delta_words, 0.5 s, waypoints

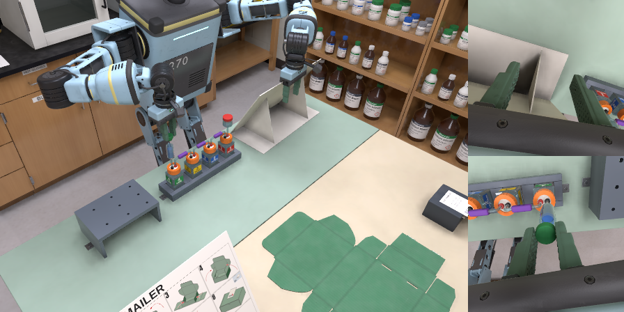R -199 781 1010, 0 100 1, -62 1 -78, 23. L 227 782 1262, 0 100 0, -62 0 -78, 62. Base. Camera 1044, 1 65 76, 100 -2 0

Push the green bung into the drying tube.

R left 1 down 16 away 1 tipaway 0 close 23 L right 0 B500500500
